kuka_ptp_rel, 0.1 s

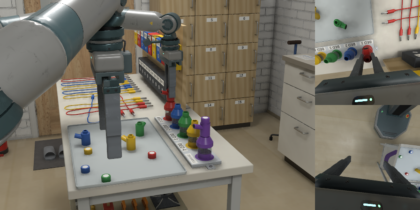R joints 106 66 -82 125 -71 105 -118, 444 -348 251, 0 0 -100, 0 100 0, 128. L joints 98 37 -102 66 -82 86 -150, 745 345 114, 1 0 -100, -4 100 0, 29. Torso joints 637. Base. Camera 378 -1045 540, 21 93 -31, 97 -23 -1

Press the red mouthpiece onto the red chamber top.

R: PTP_REL {A1 -0.03, A2 -0.08, A3 -0.03, A4 -0.12, A5 -0.04, A6 0.01, A7 -0.05}
L: PTP_REL {A1 -0.16, A2 -0.12, A3 0.01, A4 -0.27, A5 -0.02, A6 -0.06, A7 -0.15}
L: GRIP(0.0)
